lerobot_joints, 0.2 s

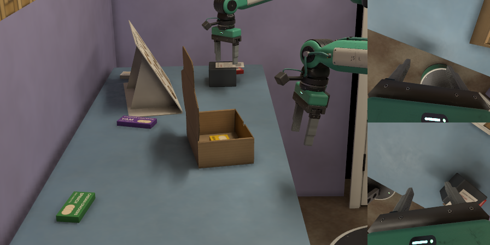R joints 83 78 -92 98 88 -82 -14, 528 -524 139, 0 1 -100, 57 -82 -1, 76. L joints 88 61 -96 122 76 -79 62, 514 276 152, 17 0 -98, -1 -100 0, 86. Torso joints 633. Base. Camera 1005 1595 727, -13 -92 -36, -99 16 -4
{"right_j1.pos": 83.2, "right_j2.pos": 77.6, "right_j3.pos": -91.5, "right_j4.pos": 98.2, "right_j5.pos": 87.6, "right_j6.pos": -81.8, "right_j7.pos": -14.0, "right_grip.pos": 69, "left_j1.pos": 87.5, "left_j2.pos": 61.0, "left_j3.pos": -96.2, "left_j4.pos": 121.9, "left_j5.pos": 75.5, "left_j6.pos": -78.7, "left_j7.pos": 62.3, "left_grip.pos": 78, "t1.pos": 633.3, "forward.pos": 0.0, "left.pos": 0.0, "turn_left.pos": 0.0}

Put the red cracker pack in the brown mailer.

{"right_j1.pos": 82.0, "right_j2.pos": 81.1, "right_j3.pos": -90.5, "right_j4.pos": 94.2, "right_j5.pos": 88.1, "right_j6.pos": -81.8, "right_j7.pos": -15.7, "right_grip.pos": 69, "left_j1.pos": 87.5, "left_j2.pos": 60.9, "left_j3.pos": -96.2, "left_j4.pos": 121.9, "left_j5.pos": 75.5, "left_j6.pos": -78.7, "left_j7.pos": 62.3, "left_grip.pos": 78, "t1.pos": 633.0, "forward.pos": 0.0, "left.pos": 0.0, "turn_left.pos": 0.0}
